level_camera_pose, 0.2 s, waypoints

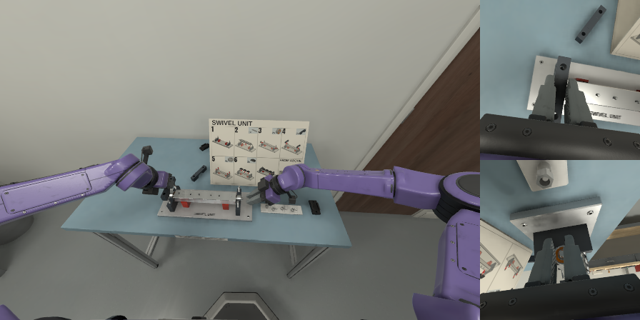R 42 558 337, -68 73 4, -6 0 -100, 16. L -271 487 357, 3 88 47, 100 -1 -5, 18. Base. Camera 1481, 0 71 71, 100 0 0
R511639334432573504494500400016 L432622339503588547600499495018 B500500500

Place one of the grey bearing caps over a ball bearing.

L432624339502588547600500495000
